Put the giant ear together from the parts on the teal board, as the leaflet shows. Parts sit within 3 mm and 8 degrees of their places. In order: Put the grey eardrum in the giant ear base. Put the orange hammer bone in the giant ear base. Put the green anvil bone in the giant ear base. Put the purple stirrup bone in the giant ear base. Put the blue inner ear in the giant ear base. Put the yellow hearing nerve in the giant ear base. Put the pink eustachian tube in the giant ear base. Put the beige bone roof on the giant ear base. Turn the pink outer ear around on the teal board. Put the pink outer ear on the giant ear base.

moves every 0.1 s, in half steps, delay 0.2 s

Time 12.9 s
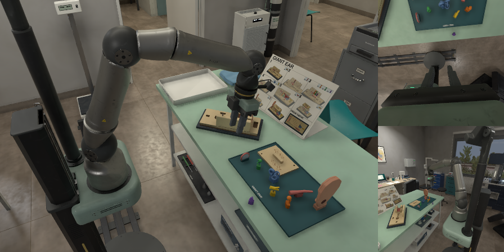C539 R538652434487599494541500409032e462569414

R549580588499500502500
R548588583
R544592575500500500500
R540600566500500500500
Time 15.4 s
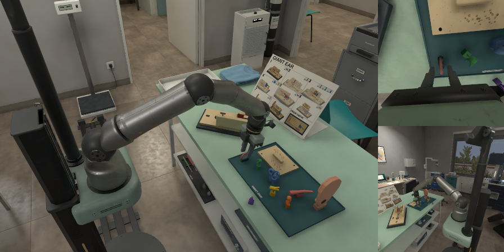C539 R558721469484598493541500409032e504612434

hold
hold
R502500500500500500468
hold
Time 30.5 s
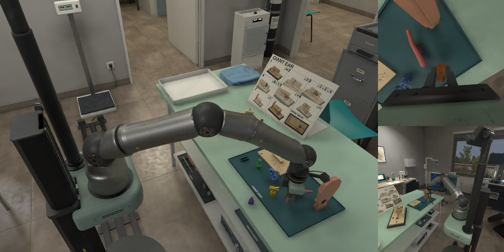C539 R589717407500600500480500402023e509617402

R476448583500502500500
R469456605500504502500
R465464614e479466549
R466470616500502500500e481472548
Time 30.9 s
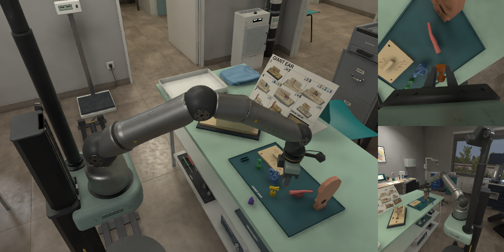C539 R585704421500600500479500402023e505607408

R466472618500504500500
R464478619500504500500
R464482619500504500500
R464484619
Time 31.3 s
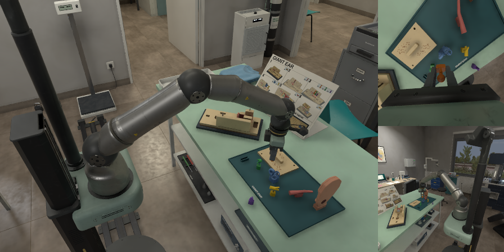C539 R577698447500600500476500403023e500600420

R465488620500504502500
R465490620
R467492620502504500500
R464496619
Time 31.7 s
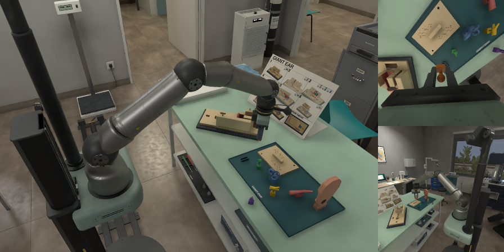C539 R569694478499600499473499404023e497600438

R464502619500502500500
R465504620500504500500e494534564
R465510620e494542564
R466516616500504500500e491552570
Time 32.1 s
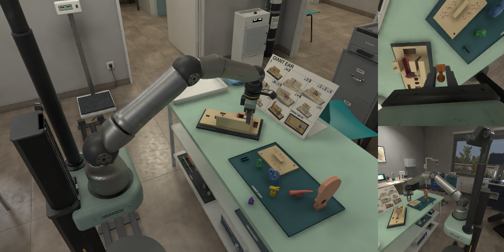C539 R561694505499600500470500405023e495605452

R467528612500504500500e491562570
R470540601
R479554571502502500500
R488564542
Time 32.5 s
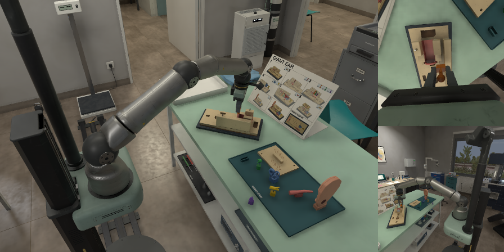C539 R555699527499600499468499405023e493615464

R497564519
R500556506
R500540500
R500524498
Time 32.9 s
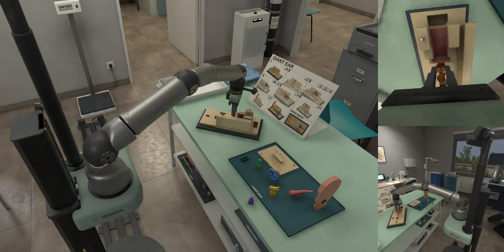C539 R553714535499600500467500406023e493629473

R500512498
hold
hold
hold
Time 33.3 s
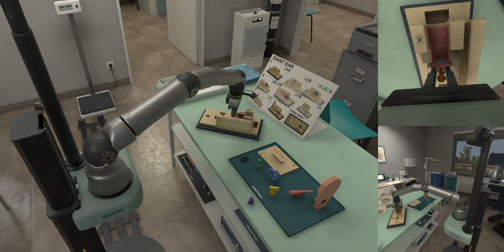C539 R553717535499600500467500406023e494630473

R500502500498500499500
R500504498
R499506496
R501506498
R500508500
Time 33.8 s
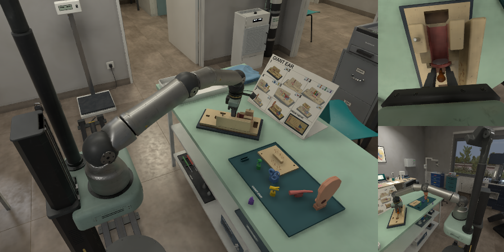C539 R553718535500600499467499406023e494630473

R500510500
R500508500
R500508500
R500508500
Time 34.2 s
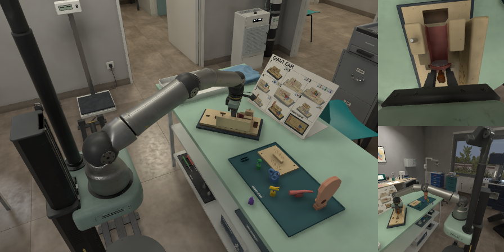C539 R553720535500600499467499406023e494631473

R500508500
R500506500
hold
hold
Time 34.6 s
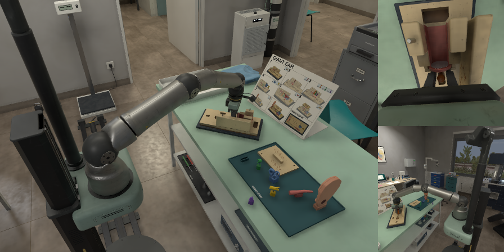C539 R553721535500600499467499406023e494632473

R500502500500500500510
hold
hold
hold
hold
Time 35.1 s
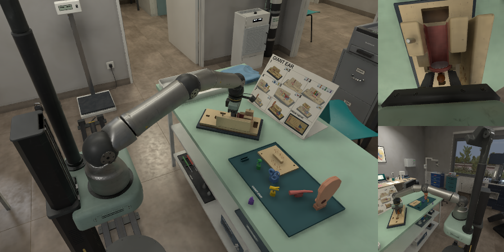C539 R553722535500600499467499406033e494632473

hold
R500484500
R500466500
R500438500
R500418494500500500510
R507414469
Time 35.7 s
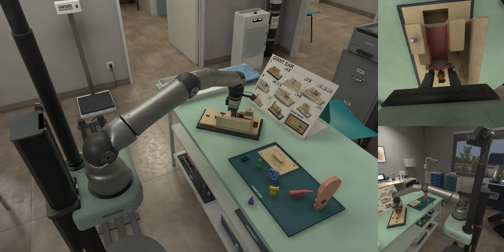C539 R553716535500600499467499406033e493628473

R516424440
R525442411
R528464390500498500500
R531482379e513440420
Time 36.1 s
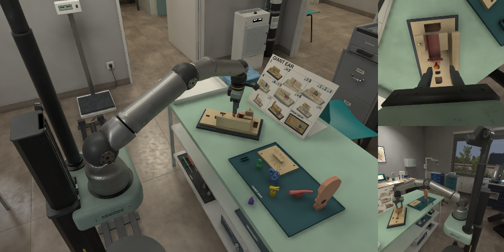C539 R555699525501600500467500406043e492612463

R532494374
R532506374500498502500
R530514377
R531522379500498500500
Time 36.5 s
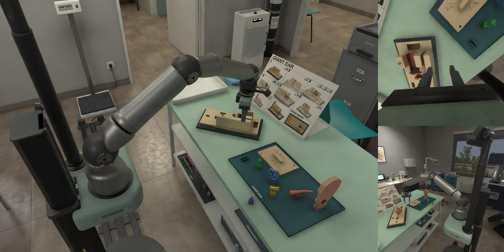C539 R561695502501600500468500405043e494603450

R529528381
R529532394
R524536409500498500500
R518538432
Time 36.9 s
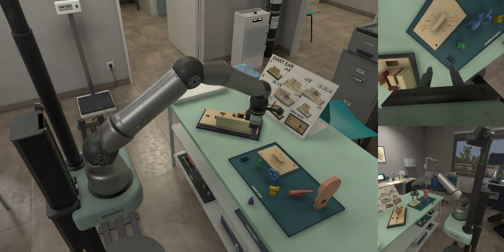C539 R567700474500600500470500405043e496599436

R512536451
R508530473
R503522487
hold
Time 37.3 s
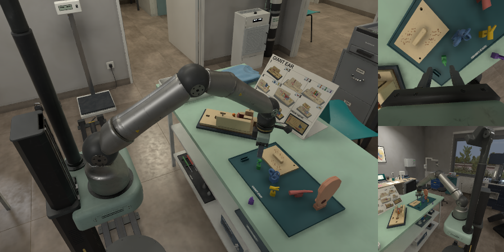C539 R571709457500600500471500404043e501602428

hold
hold
R500510500
R500522498
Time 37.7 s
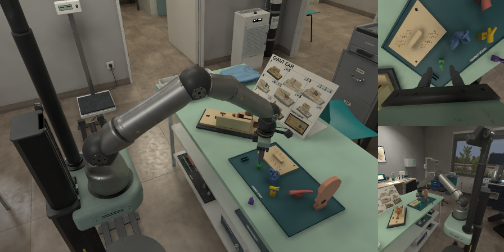C539 R571711457500600500471500404043e501602428

R497538497e513520495
R497550497
R500548498
R500538500
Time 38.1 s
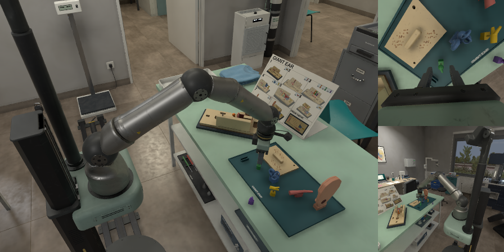C539 R571717456500600500470500404043e503606427

R500526500
R500518500
R500508500
hold
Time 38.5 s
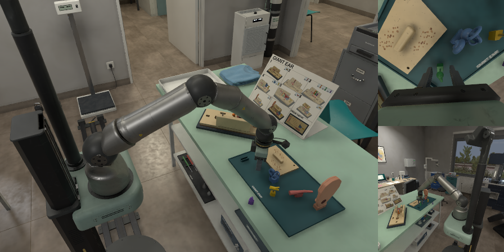C539 R571725456500600500471500404043e505610428

hold
R500500500500500500460
R500500500500500500460
R500500500500500500463
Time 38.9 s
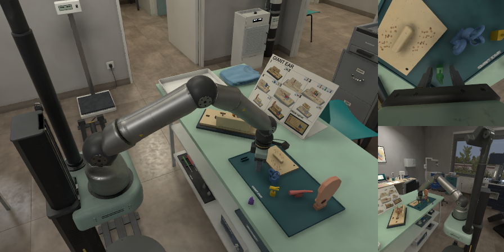C539 R571725456500600500471500404043e505610428

hold
hold
hold
R500486500
R499470502
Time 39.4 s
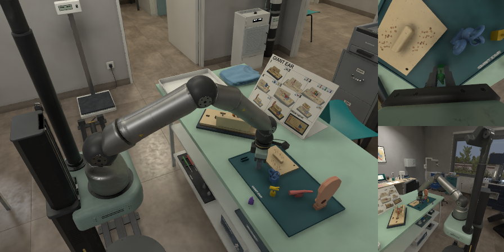C539 R571725456500600500471500404016e505610428

R494446516
R490428535
R483424562
R475430587
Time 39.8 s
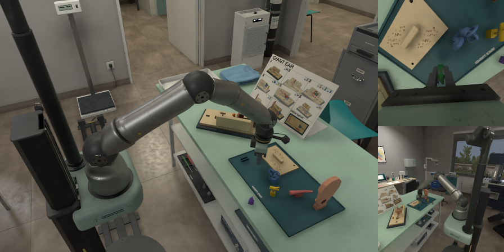C539 R570714460501600500471501404016e501604429

R469442603499502502500
R468452607
R469462611500502500500
R465468614e484506552
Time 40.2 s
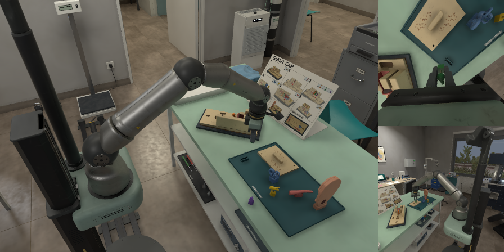C539 R564701481500600500470499405016e496599440

R465478614500502500500
R466486616
R464494619
R466504616500502500500
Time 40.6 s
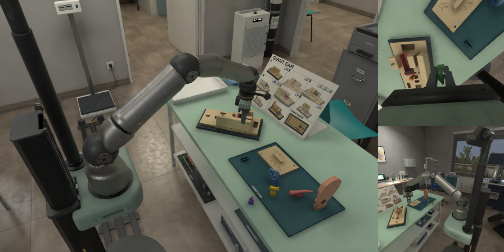C539 R557696504500600499468499405016e493601449

R468522609
R469540599
R480558569
R490570535
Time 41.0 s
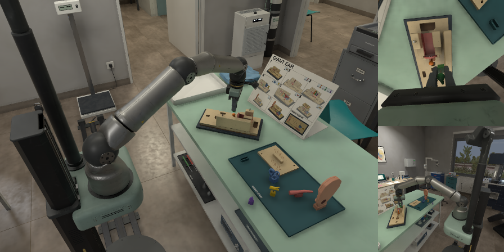C539 R549700532499600499467499406016e490616469

R497568513
R499556504
R500538500
R502524500
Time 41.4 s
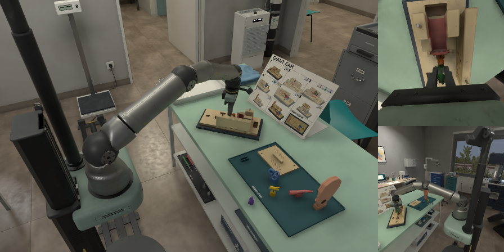C539 R548713537500600499467499405016e491624473

hold
R500502500
hold
hold
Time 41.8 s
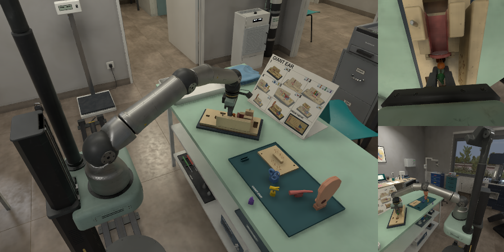C539 R548717537500600499467499405016e491627474

hold
R500504498500502500500
R500508498
R500508500
R500508500
R500510500
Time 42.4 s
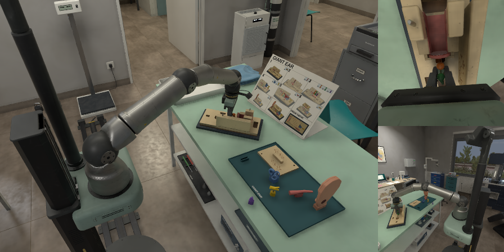C539 R548718537500600499467499406016e491627474

R500510500500500498500
R500508500
R498508500
R500508500
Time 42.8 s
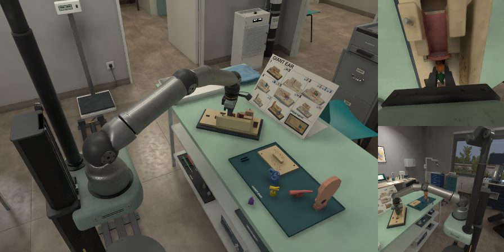C539 R548720537501600499467500406016e491628474

R500508500
hold
hold
R500504500500500500510
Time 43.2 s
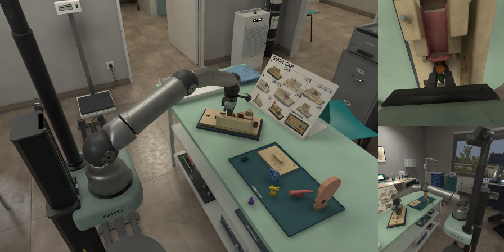C539 R548722537501600499467500406016e492629475

hold
hold
hold
hold
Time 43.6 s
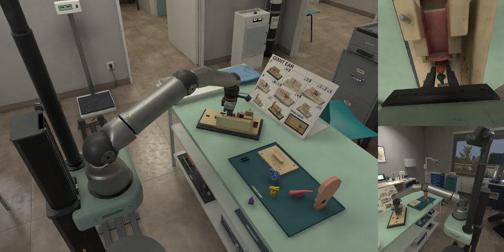C539 R548722537501600499467500406026e492629475

hold
R500488498
R500472498
R500444500
R501426498500500500520
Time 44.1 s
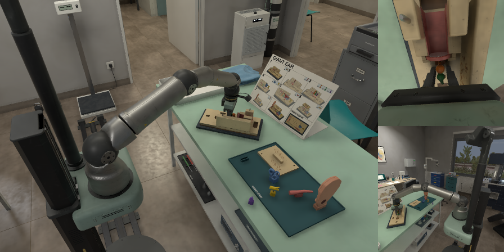C539 R548720536501600499467500406026e491627474

R501422481500494500500e499448471
R503432456500484502500
R507446424500474502500
R507460399500466500500
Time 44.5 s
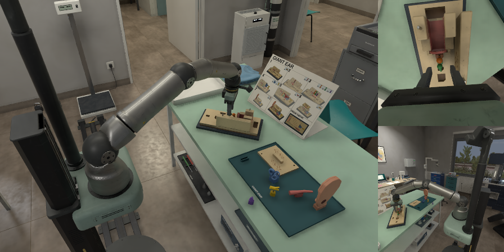C539 R548706535501600499468500405046e490619471

R508474385500460500500
R508484378498458500500
R510494376498458500500
R510498378500458502500
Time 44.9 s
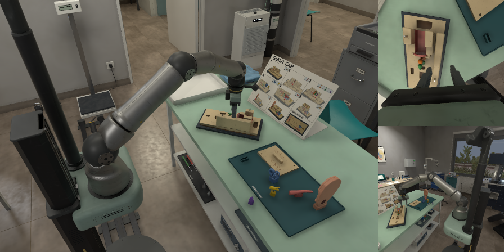C539 R549697510501600500497500400046e490598450

R510502378500458502500
R510506378498458500500
R510508378498458500500e502480419
R510512378500458502500
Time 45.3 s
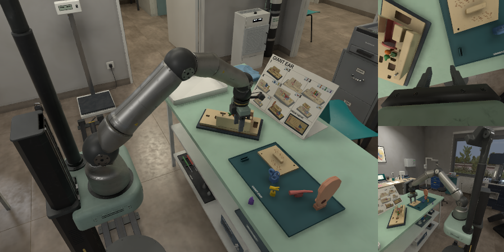C539 R551696486501600501526500403046e490592437

R510516376500458500500
R508518378498458500500
R509522380498458500500
R511524382500458500500
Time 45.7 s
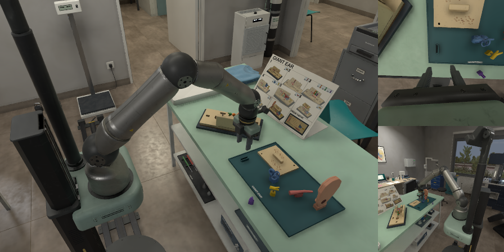C539 R553699458501600500556500417046e490588419

R508528386500462500500
R508530395500464500500
R506532412500468500500
R505532424498474500500e507522449
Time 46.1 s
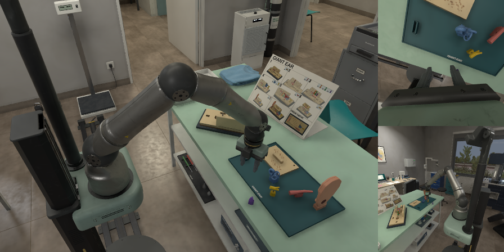C539 R554705429500600500581500441046e490589400

R504532443498482500500e510522458
R504530460500488500500e510518473
R502526477500492500500
R501518489
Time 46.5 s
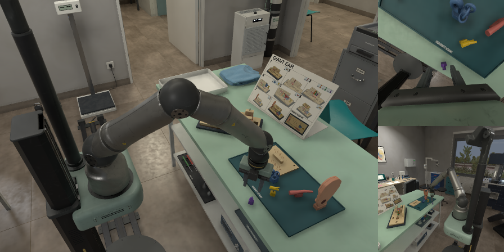C539 R555713414500600500590500457046e492594390

R500510498
hold
hold
hold
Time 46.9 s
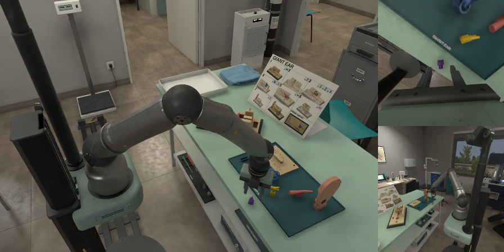C539 R555716412500600500591500459046e493595390

R500512498
R500526498
R500538498500498500500
R500544498
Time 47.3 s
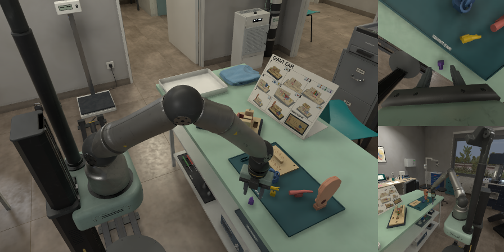C539 R555718412500600500591500459046e493596390

R500536498
R500522500
hold
R500502500
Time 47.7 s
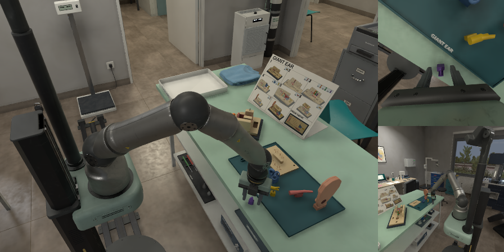C539 R555726411500600500592500460046e497601390

R500500500500500500460
R500500500500500500460
R500500500500500500460
R500500500500500500481
